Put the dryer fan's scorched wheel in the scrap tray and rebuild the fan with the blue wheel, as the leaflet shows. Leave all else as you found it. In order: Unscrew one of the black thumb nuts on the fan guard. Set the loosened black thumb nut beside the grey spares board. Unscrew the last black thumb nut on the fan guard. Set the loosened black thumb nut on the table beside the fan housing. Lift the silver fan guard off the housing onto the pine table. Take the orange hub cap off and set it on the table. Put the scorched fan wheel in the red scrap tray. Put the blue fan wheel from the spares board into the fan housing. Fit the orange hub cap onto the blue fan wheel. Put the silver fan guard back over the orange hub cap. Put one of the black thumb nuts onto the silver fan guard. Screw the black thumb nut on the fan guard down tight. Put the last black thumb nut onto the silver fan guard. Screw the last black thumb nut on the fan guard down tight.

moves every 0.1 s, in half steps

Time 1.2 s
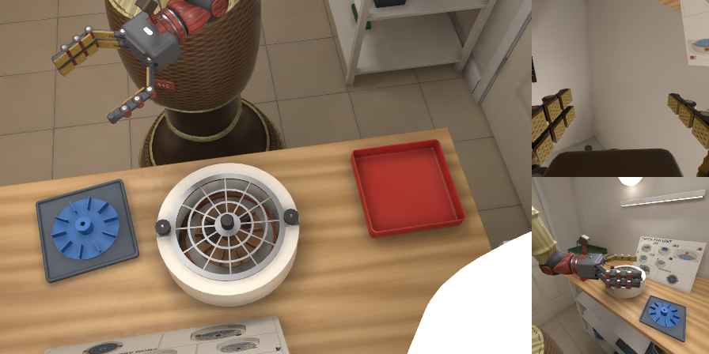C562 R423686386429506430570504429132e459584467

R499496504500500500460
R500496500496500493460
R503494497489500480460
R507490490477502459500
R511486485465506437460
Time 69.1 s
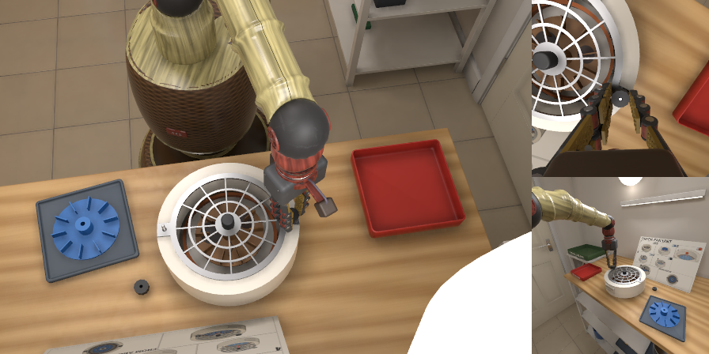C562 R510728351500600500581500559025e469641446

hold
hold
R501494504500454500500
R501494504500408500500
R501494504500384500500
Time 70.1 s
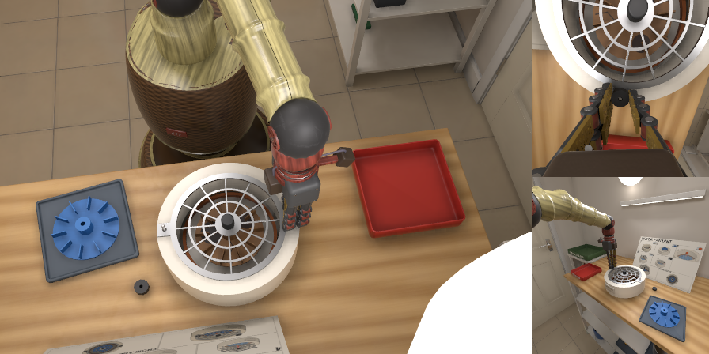C562 R510728351500600500460500592025e469641446

R501494504500380500500
R501494504500382500500
R501494504500382500500
R501494504500382500500
R501494504500382500500
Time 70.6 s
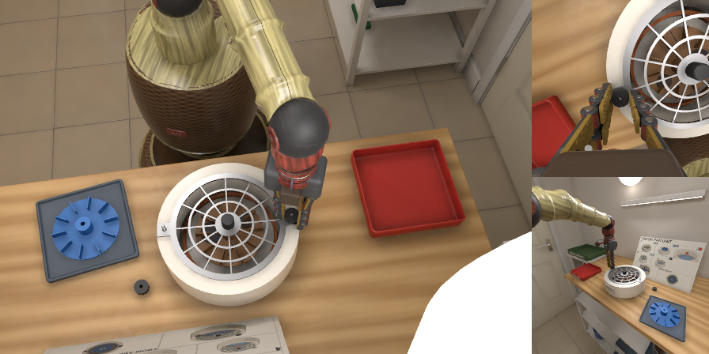C562 R510728351500600500401500511025e469641446

R501494504500382500500
R501494504500382500500
R501494504499382502500
R501494504499382502500
R501494504500382500500
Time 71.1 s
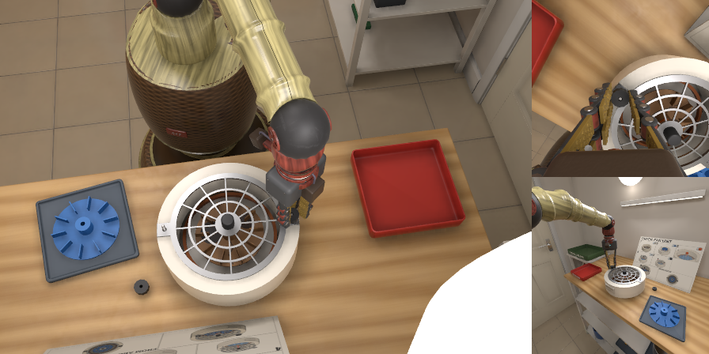C562 R510728351500600500440500420025e470641446

R501494504498380499500
R499494504498380499500
R501494504500382500500
R501494504498382499500
R501494504498382499500
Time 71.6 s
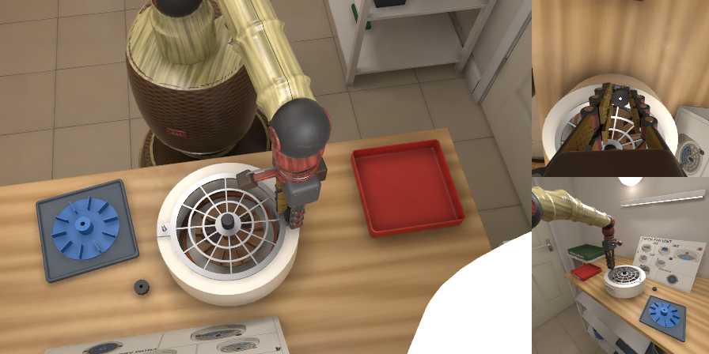C562 R510728351500600500540500408025e469641446

R501494504500390500511
R501494504500428500500
hold
hold
R499494504500498500500
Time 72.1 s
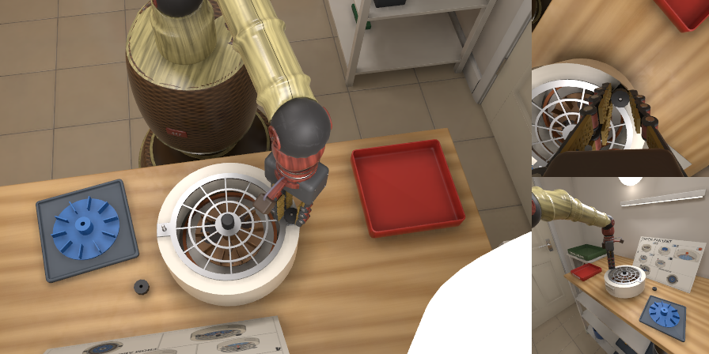C562 R511728351500600500580500440028e470641446

R498496501
R498498501501506498500
R498498501501546498500
R497496503500588500500
R499496504500612500500
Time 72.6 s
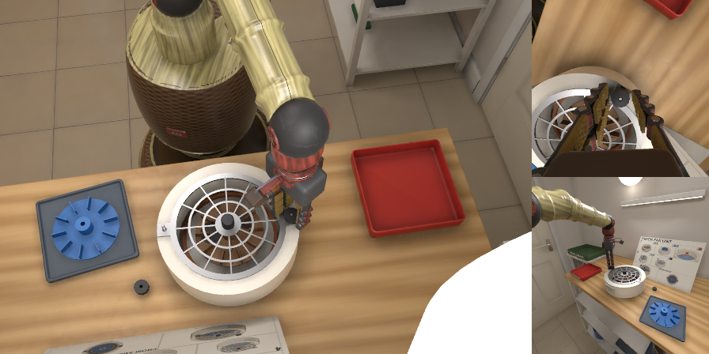C562 R511728351500600500559500419036e469641446

R499496504500616500500
R499496502500616500500
R498496501500616500500
R499496502500616500500
R499496504500616500500
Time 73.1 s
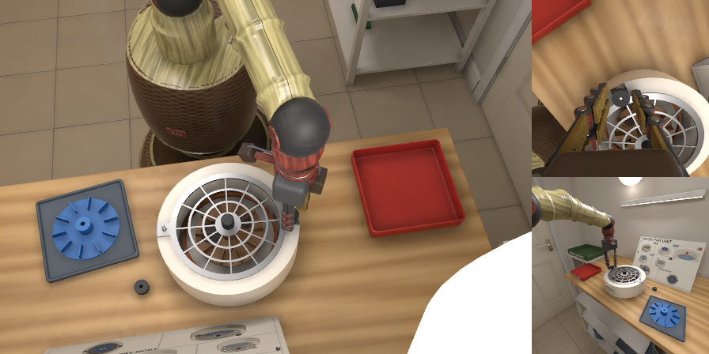C562 R511728351500600500459500409036e469641446

R499496504500616500500
R497496503500616500500
R498496501500616500500
R498496501500616500500
R499496502501616498500
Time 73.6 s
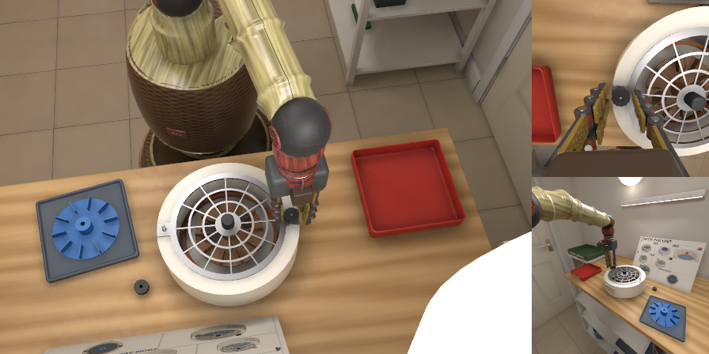C562 R511728351499600500401499489036e470641446

R499496504501616498500
R499496504500616500500
R499496504500616500500
R499496502500616500500
R497496503500616500500
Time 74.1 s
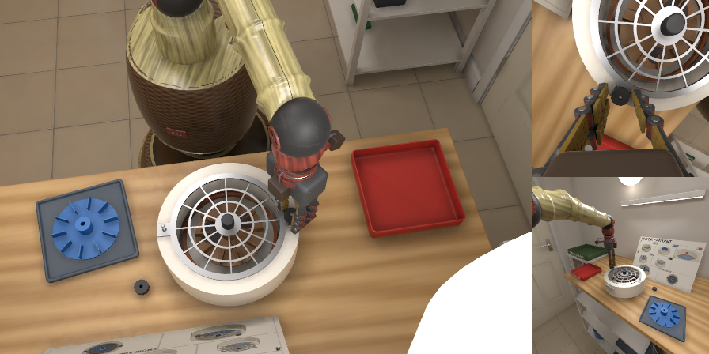C562 R511728351500600500441500581036e470641446

R497498503500616500500
R499496504500616500500
R499496502500616500500
R499496502498616499500
R499498502498614499500
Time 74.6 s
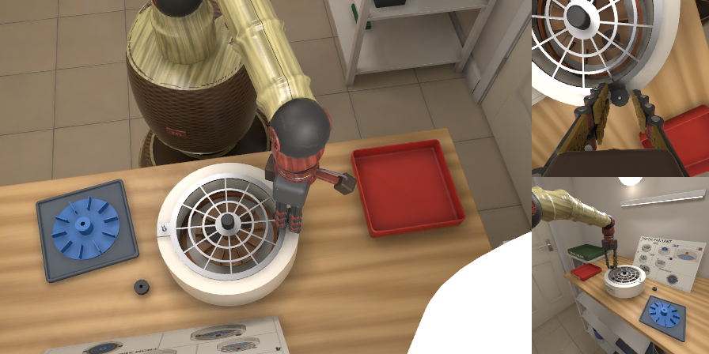C562 R511728351500600500540500592036e469641446

R499496504500606500483
R499496504501570498500
R498496501500530500500
hold
hold
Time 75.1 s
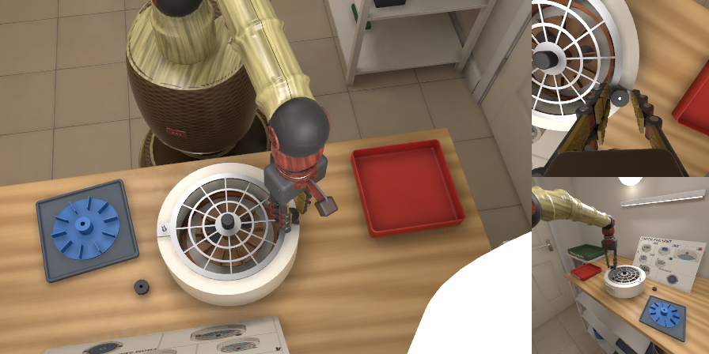C562 R511728351500600500581500559030e469641446

hold
hold
hold
R499496504500500500492
hold
hold
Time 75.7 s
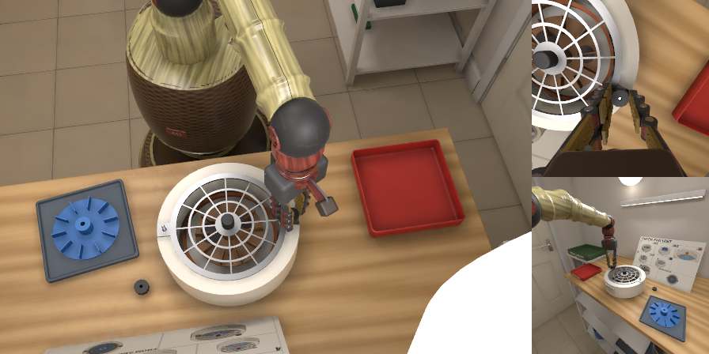C562 R511728351500600500580500559025e469641446

R499496504498454499500
R499496504498408499500
R499496504500386500500
R499496502500384500500
R499496502500384500500
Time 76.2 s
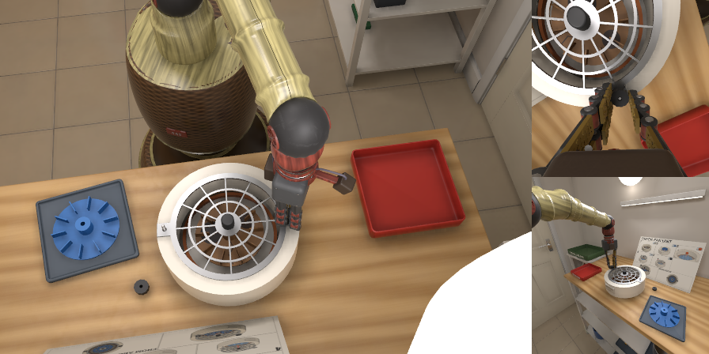C562 R510728351500600500520500598025e469641446

R501496502500384500500
R501496502500384500500
R501496502500384500500
R501496504500384500500
R501496504500384500500
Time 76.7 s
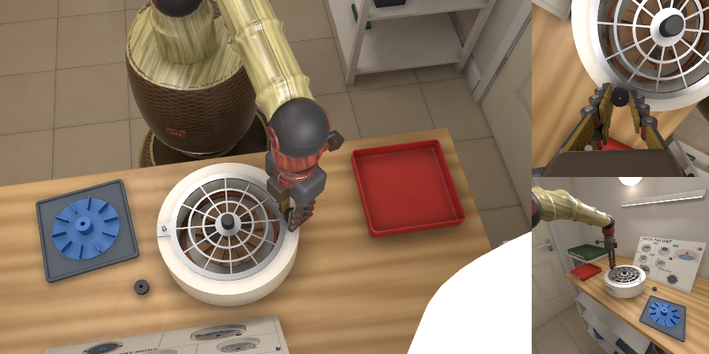C562 R510728351500600500426500567025e469641446

R501496504500384500500
R501496504500384500500
R501496504500384500500
R501496504500384500500
R501496504500384500500
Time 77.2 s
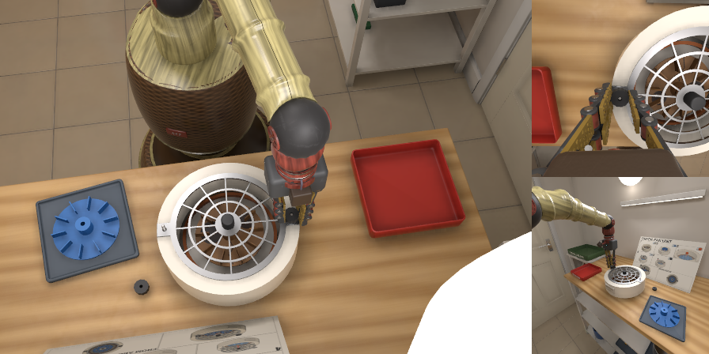C562 R510728351500600500405500470024e469641446

R501496504500384500500
R500496506500384500500
R500496506500384500500
R500496506500384500500
R500496506500384500500
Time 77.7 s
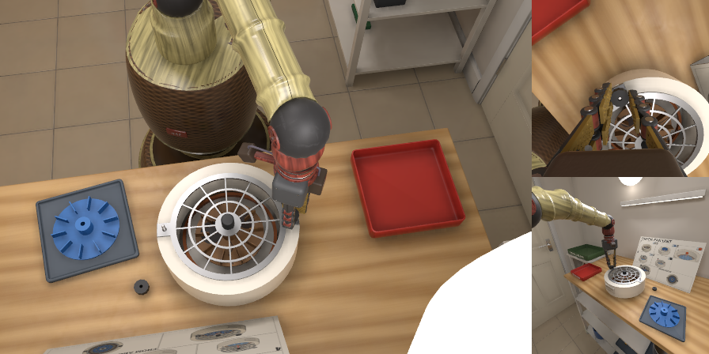C562 R510728351500600500478500402024e469641446

R500496506500384500500
R500496506500384500500
R500496506500384500500
R498496506500384500500
R498496506500384500500
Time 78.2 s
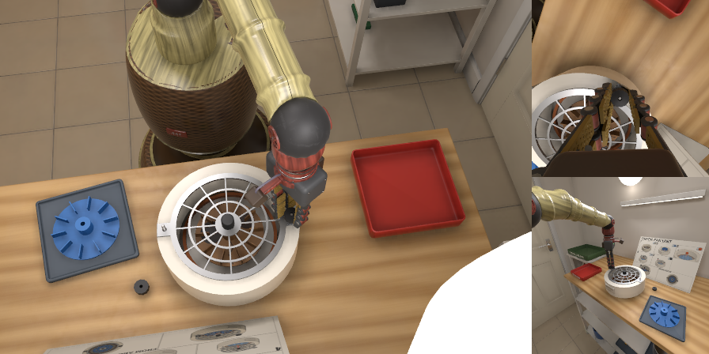C562 R511728351500600500573500432025e469641446

R498496506500386500500
R499496504500386500500
R499496504500392500500
R499492504500430500500
R499490504500472500500
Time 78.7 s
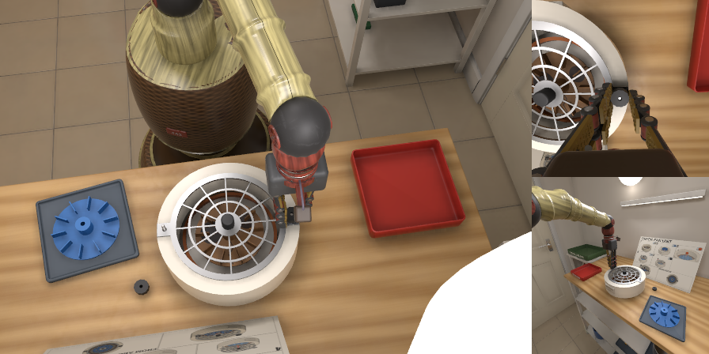C562 R511727351500600500599500516025e469640446

R499490504
hold
hold
R499490502
R499482502
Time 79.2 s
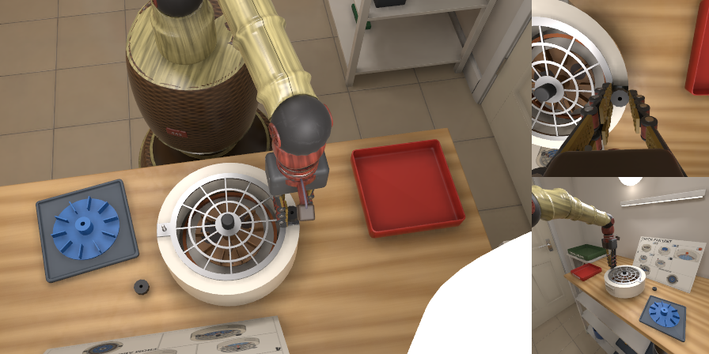C562 R511726351500600500598500518025e469640446

R497464503
R499452504
R503446503
R513456504500498500500
R532488506500494500500
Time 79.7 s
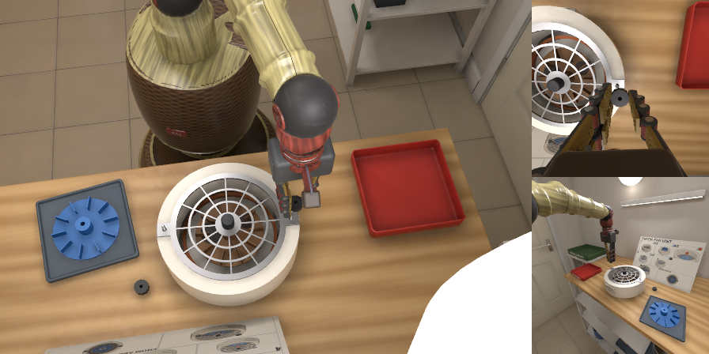C562 R513716352500600500598500519025e469639447

R550520509500490500500
R563552513500488500500
R565568514499490498500
R555578513499492498500
R537576509499494498500
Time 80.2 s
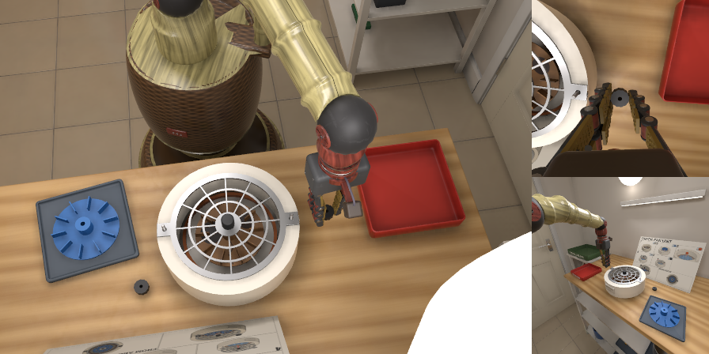C562 R528732354500600500596500528025e477643444

R517576507
R503576505
R499568504
R499558504
R499538504
